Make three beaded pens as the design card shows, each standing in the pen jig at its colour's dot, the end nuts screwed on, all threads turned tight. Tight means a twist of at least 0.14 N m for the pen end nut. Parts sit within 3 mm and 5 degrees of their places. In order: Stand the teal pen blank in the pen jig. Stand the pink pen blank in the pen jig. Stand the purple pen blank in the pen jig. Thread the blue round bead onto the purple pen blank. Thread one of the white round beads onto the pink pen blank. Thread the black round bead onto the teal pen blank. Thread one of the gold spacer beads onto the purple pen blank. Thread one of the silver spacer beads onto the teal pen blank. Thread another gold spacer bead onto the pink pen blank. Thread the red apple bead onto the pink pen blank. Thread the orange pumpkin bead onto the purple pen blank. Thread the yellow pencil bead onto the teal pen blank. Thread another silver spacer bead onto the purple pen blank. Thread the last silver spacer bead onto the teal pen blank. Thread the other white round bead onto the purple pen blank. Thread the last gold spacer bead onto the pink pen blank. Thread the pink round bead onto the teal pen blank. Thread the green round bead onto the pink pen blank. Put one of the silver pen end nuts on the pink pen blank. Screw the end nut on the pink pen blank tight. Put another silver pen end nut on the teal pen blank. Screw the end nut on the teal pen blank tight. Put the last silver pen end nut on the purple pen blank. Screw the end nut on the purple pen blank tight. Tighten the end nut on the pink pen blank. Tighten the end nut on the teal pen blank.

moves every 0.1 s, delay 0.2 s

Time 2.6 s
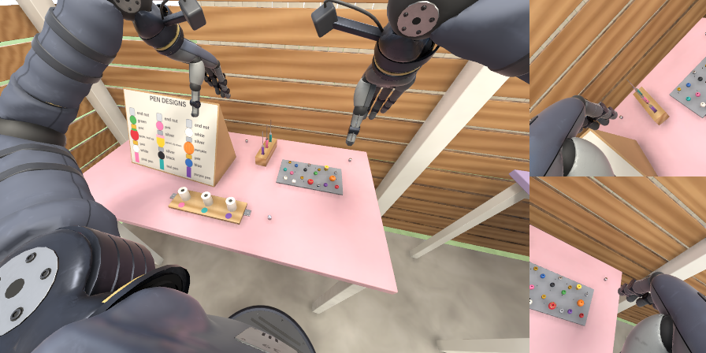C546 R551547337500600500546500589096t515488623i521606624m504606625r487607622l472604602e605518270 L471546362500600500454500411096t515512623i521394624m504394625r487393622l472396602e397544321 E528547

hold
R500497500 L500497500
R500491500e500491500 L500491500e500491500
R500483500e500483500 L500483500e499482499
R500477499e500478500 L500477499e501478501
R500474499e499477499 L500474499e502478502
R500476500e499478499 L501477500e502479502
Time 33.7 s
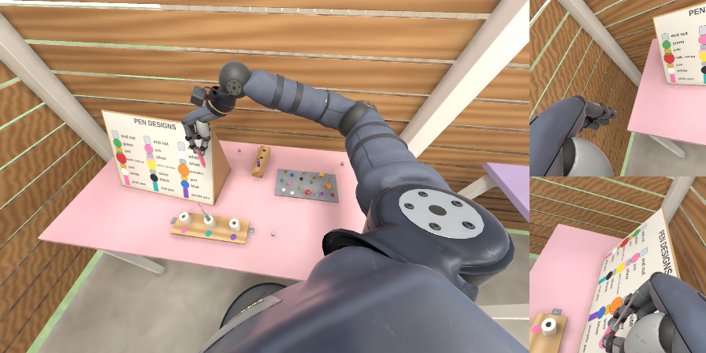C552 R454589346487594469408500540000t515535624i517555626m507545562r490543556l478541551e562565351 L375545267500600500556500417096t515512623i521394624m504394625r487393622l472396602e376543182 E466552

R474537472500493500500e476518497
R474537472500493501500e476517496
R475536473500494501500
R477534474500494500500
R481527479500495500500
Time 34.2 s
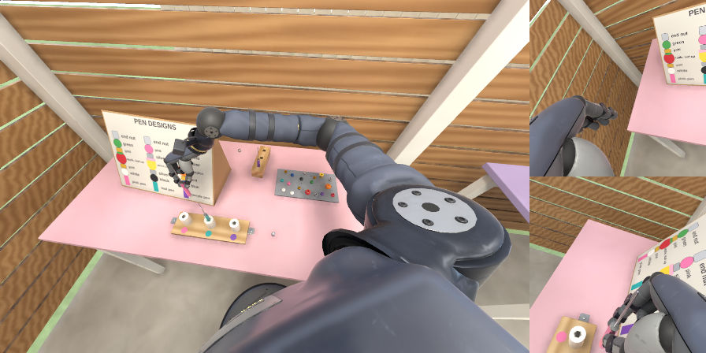C552 R441609331491594467404500527000t515535624i517555626m507545562r490543556l478541551e549575350 L375545267500600500556500417096t515512623i521394624m504394625r487393622l472396602e376543182 E466552

R486519485500496501500
R492511491
hold
R500501500501500500500
hold
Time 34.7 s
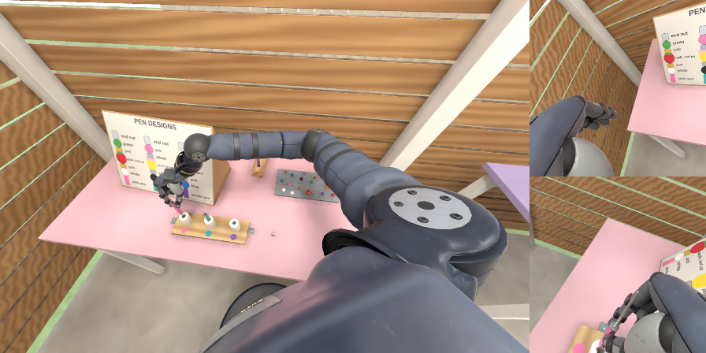C552 R433620323493594467402500521000t515535624i517555626m507545562r490543556l478541551e539582347 L375545267500600500556500417096t515512623i521394624m504394625r487393622l472396602e376543182 E466552

hold
R501503501500504500500
R501506501501508501500
R501508501501506501500t504515495r500500499
R501508500
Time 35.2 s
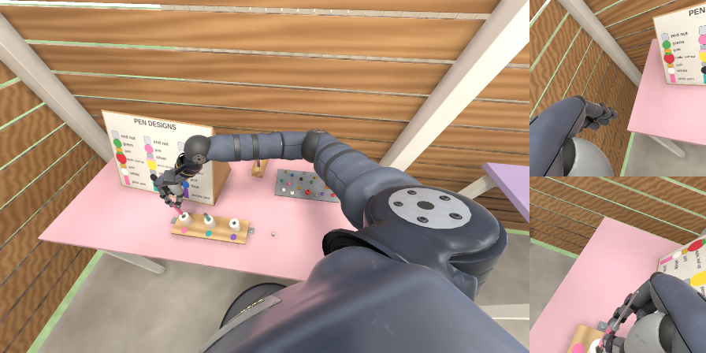C552 R433621323492594468403500524000t515535624i517555626m507545562r490543556l478541551e540582346 L375545267500600500556500417096t515512623i521394624m504394625r487393622l472396602e376543182 E466552

R500509500
R500510500
R500512500
R500513500
R500514500
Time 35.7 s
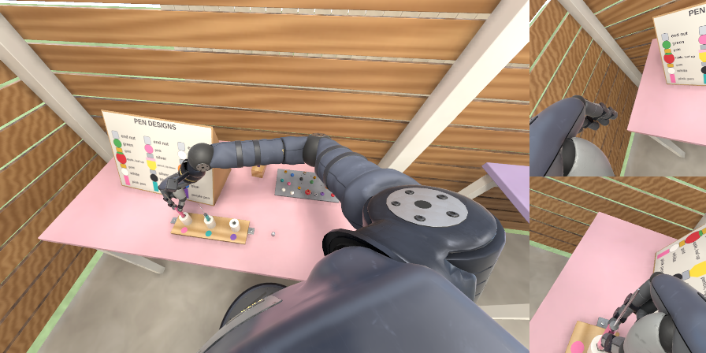C552 R433627323490594469404499528001t517534624i517555626m507545562r490543556l478541551e541586345 L375545267500600500556500417096t515512623i521394624m504394625r487393622l472396602e376543182 E466552

R500514500
R500513500
R500510499
R500506499
hold
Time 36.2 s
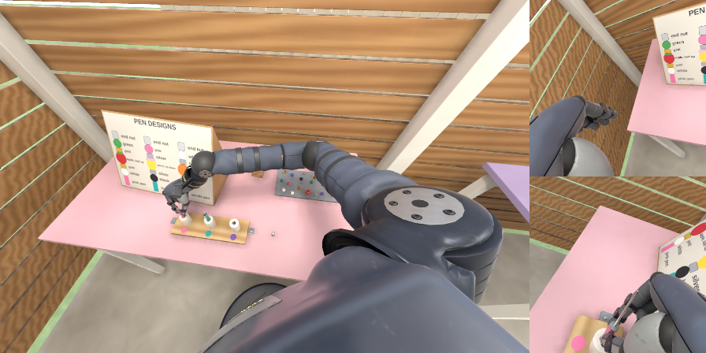C552 R433633323490594469404499528001t517534624i517555626m507545562r490543556l478541551e541588344 L375545267500600500556500417096t515512623i521394624m504394625r487393622l472396602e376543182 E466552

R500501500
hold
Rt501512496i501490496
Rt500504499i500497499
Rt500499500i500501500
Rt500498500i500502500
Rt500497500i500503500
Rt501496500i500504500
Rt500491500i499511500m500499505r500498504l500500503
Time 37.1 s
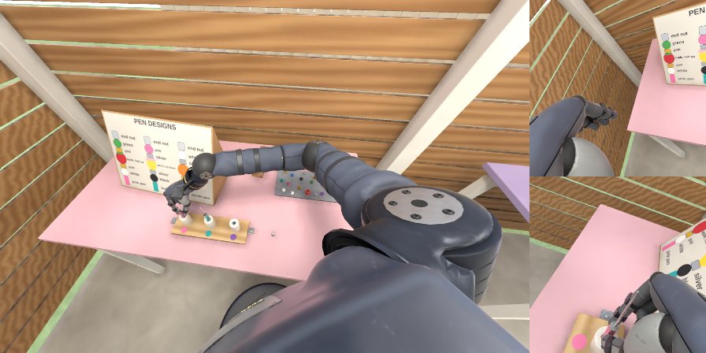C552 R433634323490594469404499528003t516533625i517557626m507545563r490543556l478541551e541589343 L375545267500600500556500417096t515512623i521394624m504394625r487393622l472396602e376543182 E466552

Rt499494500m500499504r500499504l500499503
Rt498497500i498507500m500499508r500498507l501498506
Rm500500506l500499504
R501498501m500500503r500500504l500500503
R502492505m500500502r500500502l500500502
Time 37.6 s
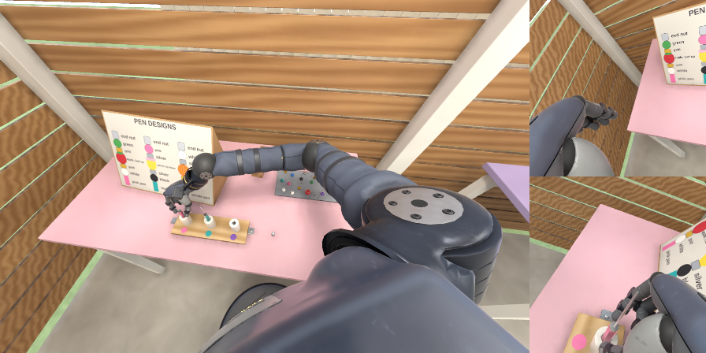C552 R433634323490594469404499528016t515525625i516568626m507544569r490541561l479540555e541589343 L375545267500600500556500417096t515512623i521394624m504394625r487393622l472396602e376543182 E466552

R504485510m500500502r500500502e504489506
R508476515500501500500e508483509
R514469519500503500500m499500502r500500502l500500501
R525465518499505500500
R534464517499507500500m500500501
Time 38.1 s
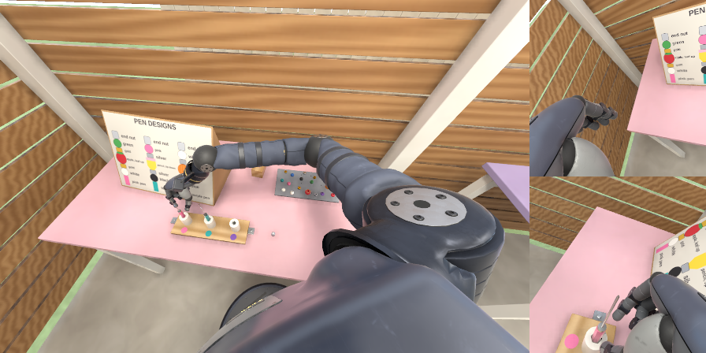C552 R435626328490595469404499529015t515525625i515568626m507544573r490541565l478540558e545583347 L375545267500600500556500417096t515512623i521394624m504394625r487393622l472396602e376543182 E466552

R538464517500508500500m500500501l501500501
R540466519500509499500
R541472523499509499500
R541478528499509500500
R541487532499509500500
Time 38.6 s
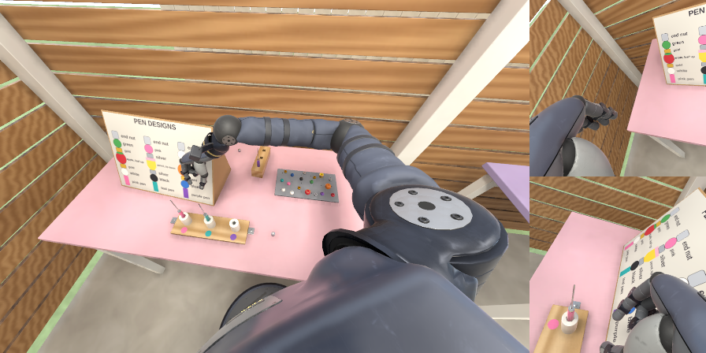C552 R454608338485594471409499542015t515526625i515568626m506543574r490541566l479540559e565573348 L375545267500600500556500417096t515512623i521394624m504394625r487393622l472396602e376543182 E466552

R541495536499509500500e538484490
R539502538500508499500
R537506540500508499500
R536509541500508500500
R536510541500509500500
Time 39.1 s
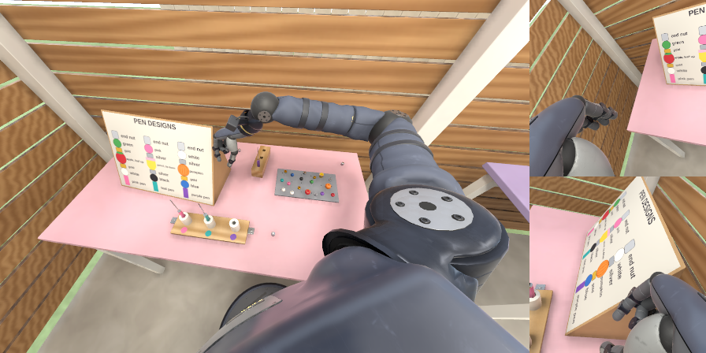C552 R475604357481594473417499556015t515526625i515568626m506543574r490541566l479540559e585566343 L375544267500600500556500417096t515512623i521394624m504394625r487393622l472396602e376542182 E466552

R536511540500509500500
R535511540500508500500
R534510539500508500500
R531509535500507500500
R524507527500505500500
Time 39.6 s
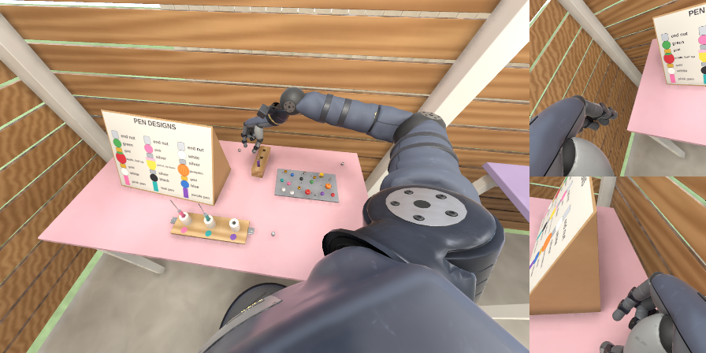C552 R494609379476594475427500569015t515526625i515568626m506543574r490541566l479540559e595564337 L375544267500600500556500417096t515512623i521394624m504394625r487393622l472396602e376542182 E466552

R516505518500504500500
R508502508
R502500502
hold
hold
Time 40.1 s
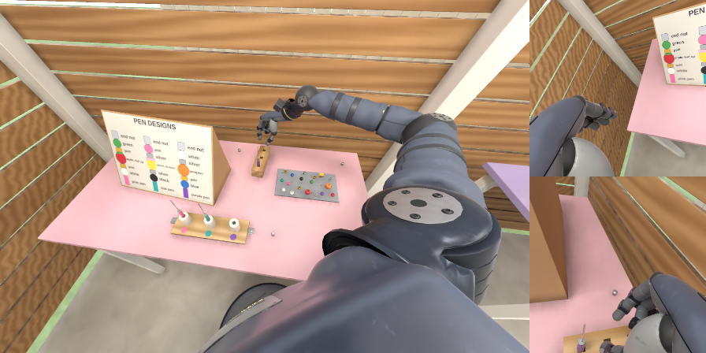C552 R503612389474594477432500574015t515526625i515568626m506543574r490541566l479540559e597564335 L375544267500600500556500417096t515512623i521394624m504394625r487393622l472396602e376542182 E466552

R498507498
R496515496
R493524494e496504502
R492531493
R491532493
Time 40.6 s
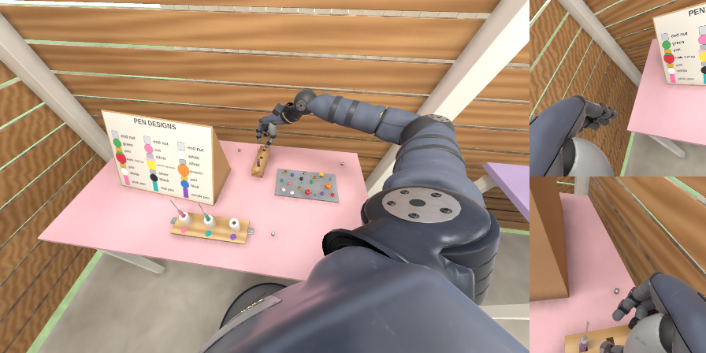C552 R502616388474594477432500574015t515526625i515568626m506543574r490541566l479540559e597565336 L375544267500600500556500417096t515512623i521394624m504394625r487393622l472396602e376543182 E466552

R493530493
R494524494
R495519495
R496515496
R497512497
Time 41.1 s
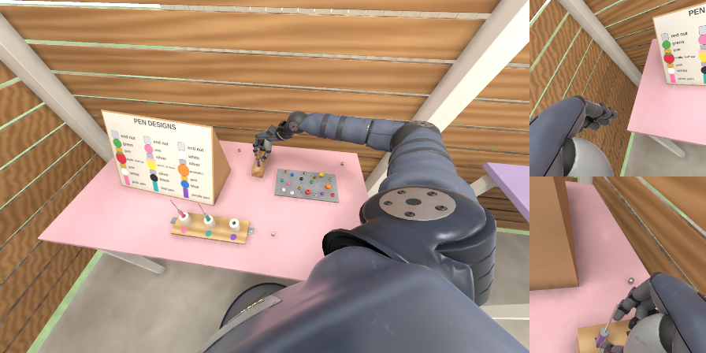C552 R498632384474594477432500574015t515526625i515568626m506543574r490541566l479540559e594570336 L375545267500600500556500417096t515512623i521394624m504394625r487393622l472396602e376543182 E466552

R498507498
hold
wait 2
Rt500506500i500493500
hold
Rt500506500i500493500
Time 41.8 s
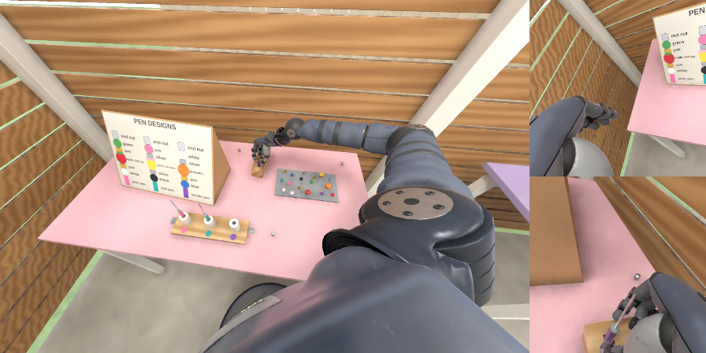C552 R497635383474594477432500574015t515526625i515568626m506543574r490541566l479540559e593572337 L375545267500600500556500417096t515512623i521394624m504394625r487393622l472396602e376543182 E466552

Rt500506500i501493500
Rt500505500i501493500
Rt500505500i501493500
Rt500502499i501494499
Rt500507498i501492497m500500499r500500499
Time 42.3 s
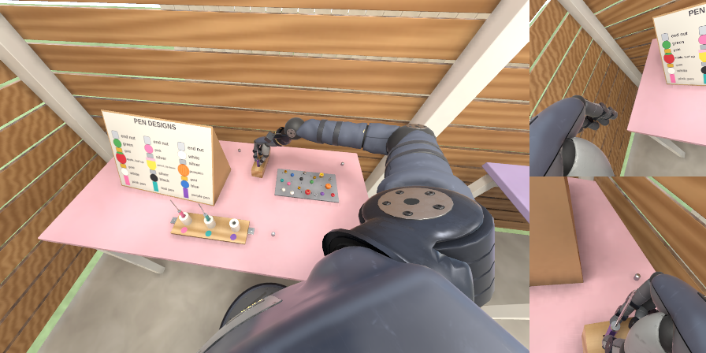C552 R497635383474594477432500574002t515534625i516558626m506543574r490541566l479540559e593572337 L375545267500600500556500417096t515512623i521394624m504394625r487393622l472396602e376543182 E466552

Rt501512496i502488495m500500497r500500497l500500497
Rt502517494i503486494
R500495500m500500497r500500497
R500487500i502485494m500500497r500500497l501500498
R500477500m500500497l501501498
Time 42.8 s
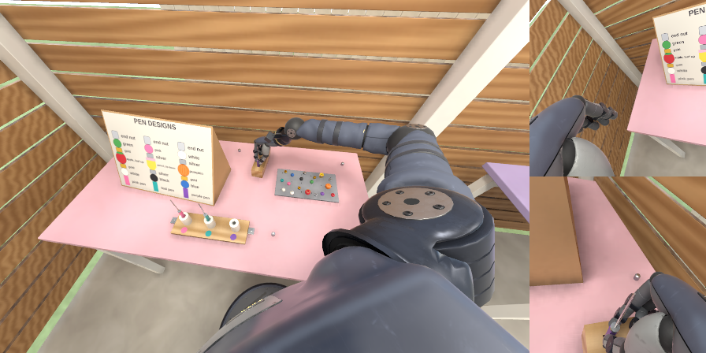C552 R497635383474594477432500574000t515535625i516555626m506543572r490541564l479540557e593572337 L375545267500600500556500417096t515512623i521394624m504394625r487393622l472396602e376543182 E466552

R500470499m500500497r500500497l501501498
R497472491500498500500t502515495m500500497r500500497l500500498
R493480477500494500500
R489489464500490499500m500500497r500501497l500500498
R486495454499487500500
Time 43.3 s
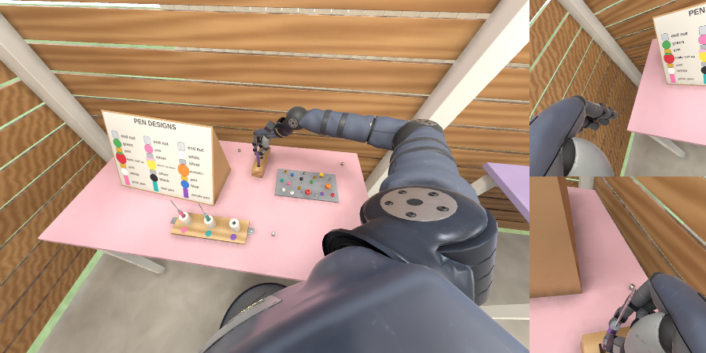C552 R496623381475594477431499572000t515535624i516556626m506544567r491540560l479540554e595567336 L375545267500600500556500417096t515512623i521394624m504394625r487393622l472396602e376543182 E466552

R484499449499486500500m500500497l500501498
R484500447500486500500m500501498r499501498
R484499447500486500500e495501503
R484499448499486500500
R483498448499486500500
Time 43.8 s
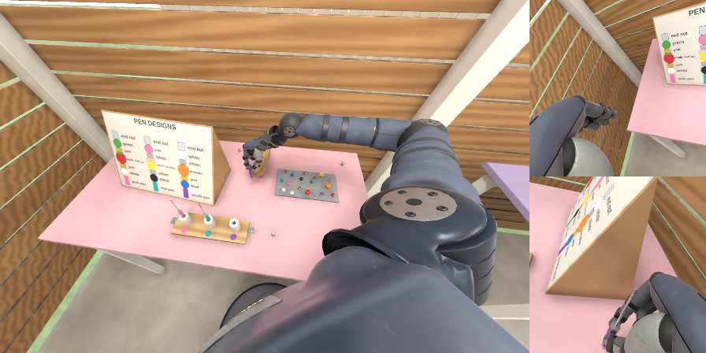C552 R489621355482594472416500554000t515535624i516556626m506544564r490542557l479541551e595568336 L375545267500600500556500417096t515512623i521394624m504394625r487393622l472396602e376543182 E466552

R484499447500485500500
R485499449500486501500
R485499452499487501500
R487499460499489500500
R491499471500492500500
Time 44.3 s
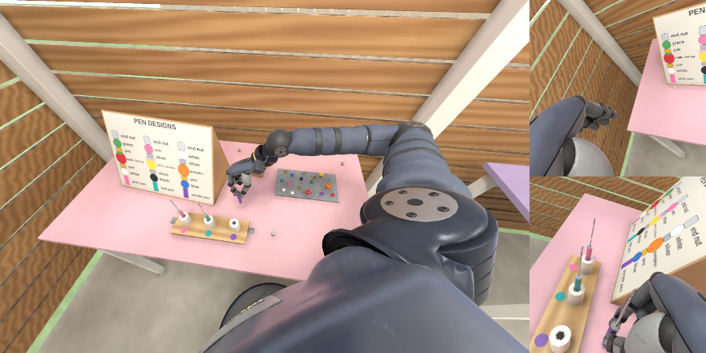C552 R481620327489594468405499531000t515535624i516556626m506545563r490542556l478541551e588573339 L375545267500600500556500417096t515512623i521394624m504394625r487393622l472396602e376542182 E466552

R495499483500495500500
hold
hold
hold
R500500500
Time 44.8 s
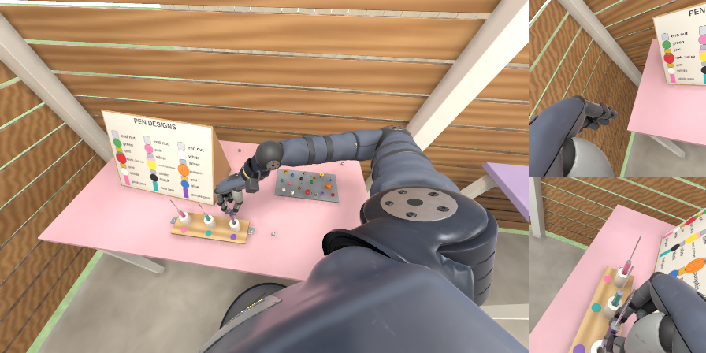C552 R477620316493594467402500520000t515535624i516556626m506545563r490542556l478541551e584576341 L375545267500600500556500417096t515512623i521394624m504394625r487393622l472396602e376542182 E466552

hold
R500503500499501501500
R501507501497501502500
R501509501
R501509500499500501500
R500509500
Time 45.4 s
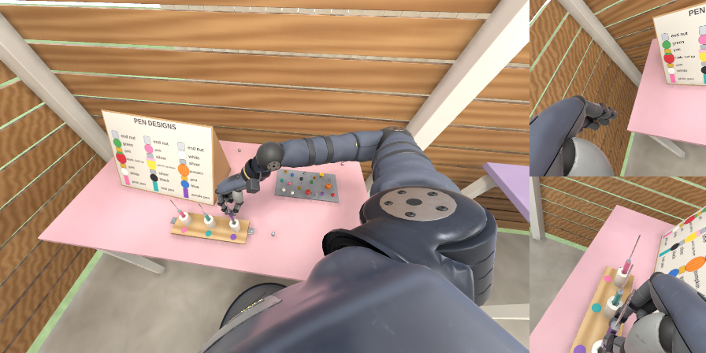C552 R477622317491593464402499521000t515535624i516556626m506545563r490542556l478541551e585576340 L375545267500600500556500417096t515512623i521394624m504394625r487393622l472396602e376543182 E466552

R500510500
R500512499t503515495m500500499r500501500l500501500
R500513500
R500514501
R500514500
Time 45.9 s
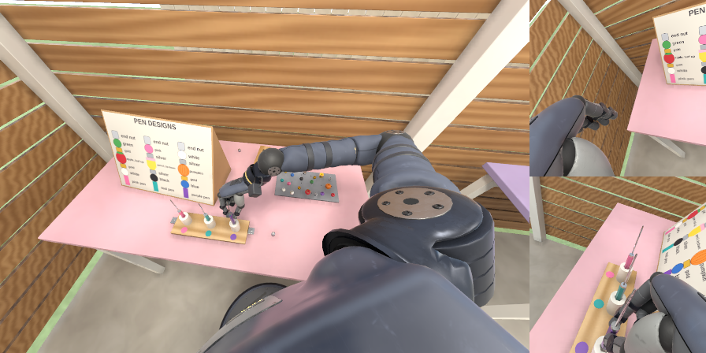C552 R477628316490593464402498521000t515535624i516556626m506545563r490542556l478542551e585579339 L375545267500600500556500417096t515512623i521394624m504394625r487393622l472396602e376543182 E466552

R500512499
R500510500
R500506500
hold
hold
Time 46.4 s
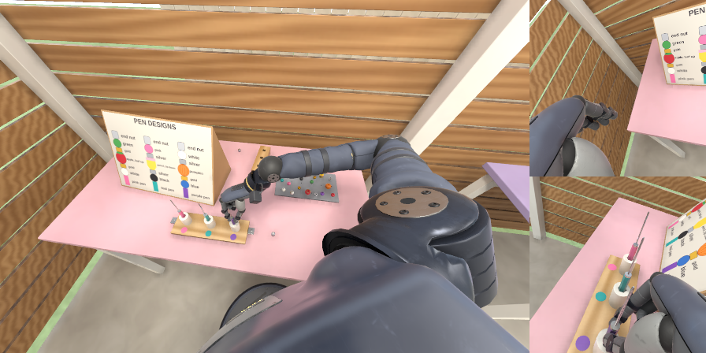C552 R477634317490593464402498521000t515535624i516556626m506545563r490543556l478542551e585581338 L375545267500600500556500417096t515512623i521394624m504394625r487393622l472396602e376542182 E466552

Rt501508498i501492498
Rt500499500i500499500
Rt500498500i500501500
Rt500497500i500503500
Rt500497500i499504500
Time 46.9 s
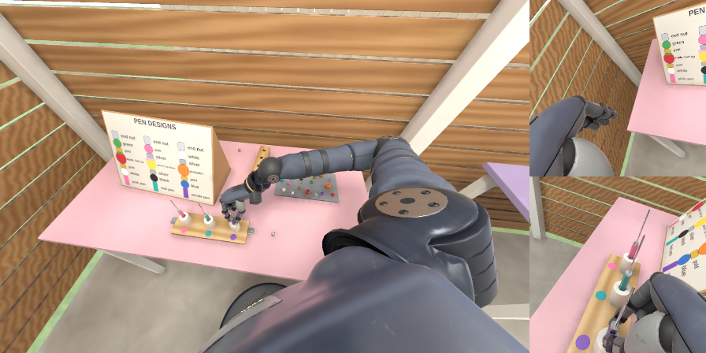C552 R477634317490593464402498521003t515533625i516557626m506545563r490543556l478542551e585581338 L375545267500600500556500417096t515512623i521394624m504394625r487393622l472396602e376542182 E466552

Rt500493500i499510499m500500502r500499502l500499501
Rt500494500m500497504r500499504l501498505
Rt500497500m500499507l500499503
Rt500499500i500502500m500500504r500499506l501498505
Rm500500503r500499505l500499504
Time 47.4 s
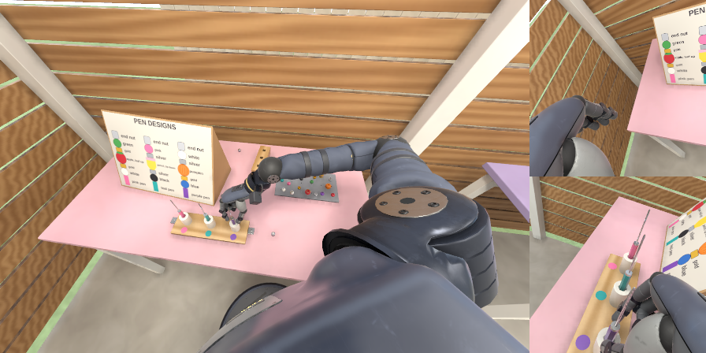C552 R477634316490593464402498521013t515527624i515567625m506543566r490542560l478540555e585581338 L375545267500600500556500417096t515512623i521394624m504394625r487393622l472396602e376542182 E466552

R501498504m500500502r500499505
R503495512r500500502
R508494521m500500502r500500502l501500501e507485502
R515495528501499500500m500500502
R524498533502499499500m500500502
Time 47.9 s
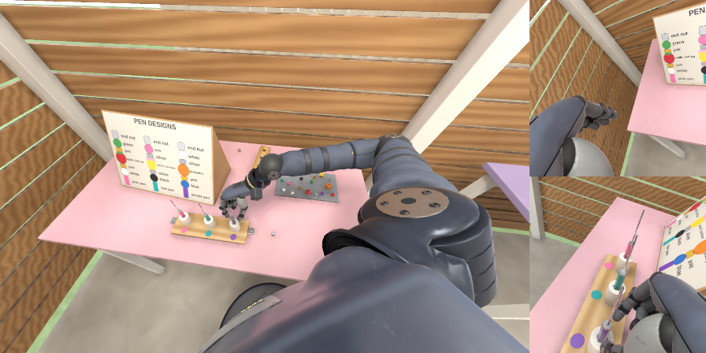C552 R478633320490593464402498521014t515526625i515567625m506543570r490541565l478539559e586580338 L375545267500600500556500417096t515512623i521394624m504394625r487393622l472396602e376543182 E466552

R532503536503498499500m500500502
R537506537503498499500m500500502
R538507537503498499500
R538507536503498499500m500501502
R538507536504497499500
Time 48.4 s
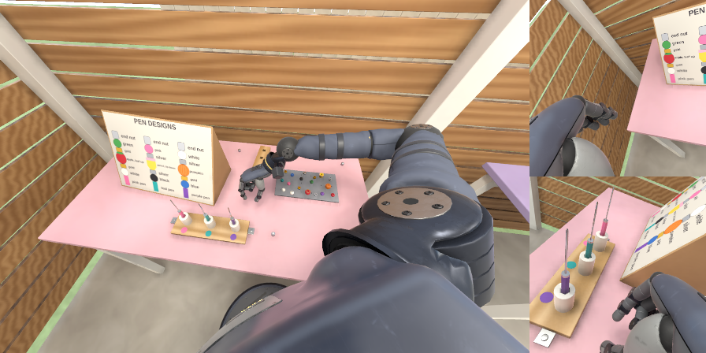C552 R493634338492594468402498519013t515526625i515567625m507543573r490540566l479539559e595571335 L375545267500600500556500417096t515512623i521394624m504394625r487393622l472396602e376543182 E466552

R538506537504497499500
R538507537503498499500
R538507537503498499500
R538507537504498499500
R537506536504498498500
